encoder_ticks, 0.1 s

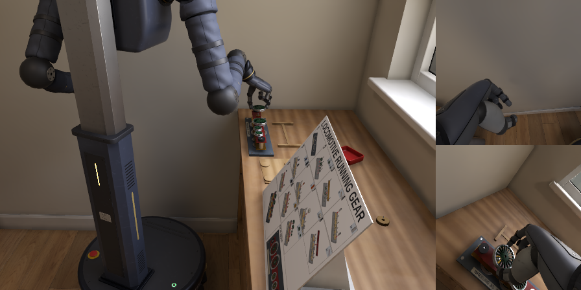R joints -11 21 -7 115 -16 -88 70, 398 -349 856, 0 0 -100, 53 -85 0, 31, tips 15 14 124, 15 75 125, 7 45 63, -10 42 56, -22 42 51. L joints -46 -8 11 114 -27 -39 50, 204 317 749, 0 0 -100, -70 -72 0, 10, tips 15 -29 124, 15 -64 126, 6 -44 74, -10 -40 66, -22 -39 59. Torso joints 823. Base. Camera -894 -719 1418, 80 34 -49, 40 -92 1
1922,2286,1970,3354,1869,1049,2848,31,15,14,124,15,75,125,7,45,63,-10,42,56,-22,42,51,1530,1956,2175,3343,1741,1605,2613,10,15,-29,124,15,-64,126,6,-44,74,-10,-40,66,-22,-39,59,823,0,0,2048

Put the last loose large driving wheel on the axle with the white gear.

1914,2279,1964,3330,1852,1083,2865,16,16,27,123,16,64,123,7,45,63,-11,43,56,-22,42,51,1530,1956,2175,3343,1741,1605,2613,10,15,-29,124,15,-64,125,6,-44,74,-10,-40,66,-21,-39,59,823,0,0,2048
